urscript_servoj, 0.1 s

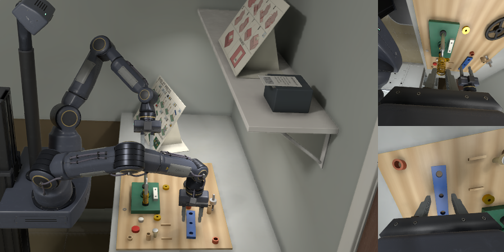R joints 16 59 30 73 -52 64 -55, 585 -192 45, 0 0 -100, -100 9 0, 51. L joints 24 29 47 110 -10 45 -65, 409 34 214, 0 -57 -82, 100 0 0, 22. Torso joints 521. Base. Camera 354 -1588 1190, 12 88 -47, 99 -9 8
servoj([0.2709, 1.0369, 0.5162, 1.2778, -0.9141, 1.1109, -0.9539]) # right
rq_move(136) # right
servoj([0.4192, 0.5036, 0.8264, 1.9282, -0.1703, 0.7799, -1.1315]) # left
rq_move(205) # left
set_torso([0.521])
set_base([0.000, 0.000, 0.0000])

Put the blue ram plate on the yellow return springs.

servoj([0.2727, 1.0382, 0.5149, 1.2816, -0.9156, 1.1053, -0.9524]) # right
servoj([0.4179, 0.5064, 0.8246, 1.9296, -0.1724, 0.7764, -1.1312]) # left
rq_move(217) # left
